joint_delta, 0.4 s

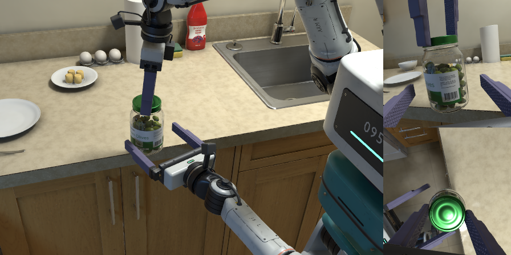R joints 148 -12 137 101 36 59 148, 439 -411 170, 10 -4 -99, -34 -94 0, 70. L joints 50 -13 -83 67 -53 -7 -79, 432 -387 78, 31 -95 0, -95 -31 -1, 128. Torso joints 378. Camera 663 462 722, -30 -76 -57, -94 33 5

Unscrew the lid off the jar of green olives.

R538435532565520499518490 L502501497501503497500500
